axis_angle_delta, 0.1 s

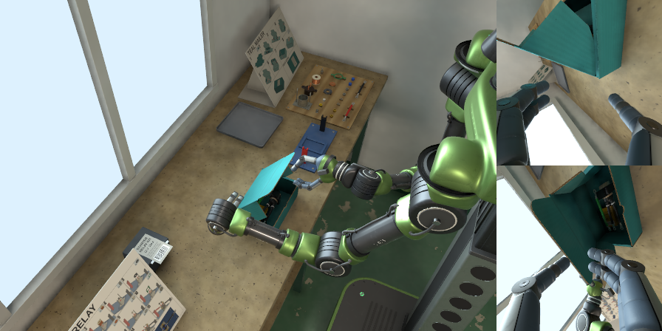R 481 1 1065, 81 10 -57, -56 42 -71, 26, tips 0 -22 146, 12 21 147, -12 21 147. L 654 156 960, 15 -82 -55, 26 57 -78, 88, tips 0 53 146, 12 -52 147, -12 -52 147. Base. Camera 177 979 2243, 30 -60 -75, -90 -44 0

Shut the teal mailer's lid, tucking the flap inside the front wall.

right position: 0.9 2.6 1.2; rotation: -0.93 -0.13 0.36 11.3; gripper: 2.6; thumb: 0.0 0.0 0.0; index: 0.0 0.0 0.0; middle: 0.0 0.0 0.0
left position: 2.1 -2.1 -1.3; rotation: -0.54 0.55 -0.64 10.3; gripper: 8.9; thumb: 0.0 0.0 0.0; index: 0.0 0.0 0.0; middle: 0.0 0.0 0.0
base: 0.0 0.0 0.0
